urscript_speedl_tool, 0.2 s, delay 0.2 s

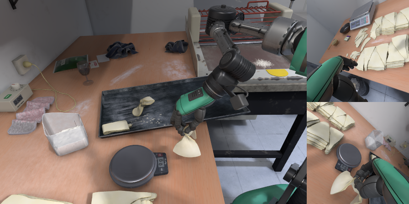R 75 412 402, 0 100 1, -100 0 5, 0, tips 17 52 118, 20 63 126, 4 62 123, -12 58 122, -28 88 110. L 173 285 35, 0 100 0, 75 0 66, 96, tips 15 12 123, 21 -106 124, 4 -106 125, -13 -107 122, -28 -104 102. Camera 1388, -4 60 80, 100 7 0

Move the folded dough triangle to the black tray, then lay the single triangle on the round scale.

speedl(in_tool([0.026, 0.136, -0.026, 0.02, -0.02, -0.66]), a=5) # right
rq_move(255) # right
set_thumb([0.000, 0.000, 0.000]) # right
set_index([0.000, 0.000, 0.000]) # right
set_middle([0.000, 0.000, 0.000]) # right
set_ring([0.000, 0.000, 0.000]) # right
set_little([0.000, 0.000, 0.000]) # right
speedl(in_tool([0.000, 0.000, 0.000, 0.00, 0.00, 0.00]), a=5) # left
rq_move(0) # left
set_thumb([0.000, 0.000, 0.000]) # left
set_index([0.000, 0.000, 0.000]) # left
set_middle([0.000, 0.000, 0.000]) # left
set_ring([0.000, 0.000, 0.000]) # left
set_little([0.000, 0.000, 0.000]) # left
